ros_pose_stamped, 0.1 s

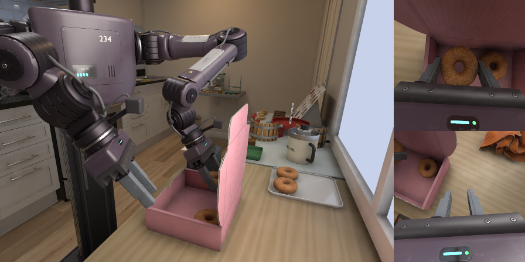R 547 -58 184, 31 48 -82, 84 -55 0, 30. L 466 202 88, 47 26 -84, 48 -88 0, 68. Base. Camera 887 -230 424, -73 61 -30, 64 77 2
right_pose: {position: {x: 0.5471, y: -0.0581, z: 0.1845}, orientation: {x: -0.838, y: -0.455, z: -0.265, w: 0.143}}
right_gripper: {position: 0.0300}
left_pose: {position: {x: 0.4661, y: 0.2020, z: 0.0882}, orientation: {x: -0.930, y: -0.239, z: -0.271, w: 0.072}}
left_gripper: {position: 0.0676}
base: {forward: 0.0000, left: 0.0000, turn_left: 0.000}

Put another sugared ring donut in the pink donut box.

right_pose: {position: {x: 0.5473, y: -0.0579, z: 0.1843}, orientation: {x: -0.838, y: -0.455, z: -0.264, w: 0.142}}
left_pose: {position: {x: 0.4720, y: 0.2058, z: 0.0557}, orientation: {x: -0.929, y: -0.239, z: -0.273, w: 0.071}}
left_gripper: {position: 0.0668}
base: {forward: 0.0000, left: 0.0001, turn_left: 0.000}
